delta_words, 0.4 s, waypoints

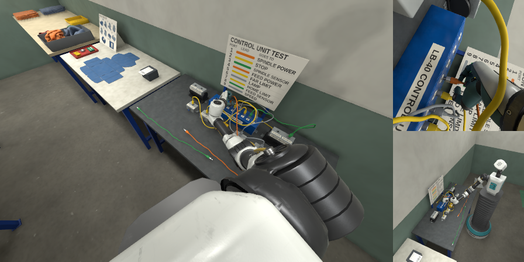R 243 602 664, 89 37 28, -30 -1 95, 3, tips 18 34 106, 18 62 108, 6 43 72, -10 41 62, -22 40 56. Base. Head -33 55. Camera 730, 0 82 57, 100 0 0

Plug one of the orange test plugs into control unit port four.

R down 3 near 2 tipaway 0 open 3t500497500i500500499m499501505r500500504l500500502 B500500500
